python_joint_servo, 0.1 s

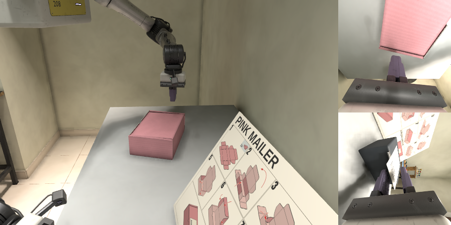R joints 36 65 -115 73 -74 -68 83, 384 -569 81, 98 -5 -18, 18 -1 98, 30. L joints 50 34 -83 105 54 -84 -15, 423 120 148, 0 0 -100, -100 -7 0, 0. Torso joints 507. Base. Camera 616 -825 483, -20 90 -38, 98 22 0
right.servo_j([0.633, 1.134, -2.006, 1.272, -1.299, -1.183, 1.453])
right.gripper.move(0.030)
left.servo_j([0.868, 0.586, -1.444, 1.826, 0.937, -1.458, -0.264])
left.gripper.move(0.000)
torso.move(0.507)
base.move(0.000, 0.000, 0.000)

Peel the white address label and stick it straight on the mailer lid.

right.servo_j([0.634, 1.135, -2.005, 1.272, -1.299, -1.181, 1.453])
right.gripper.move(0.000)
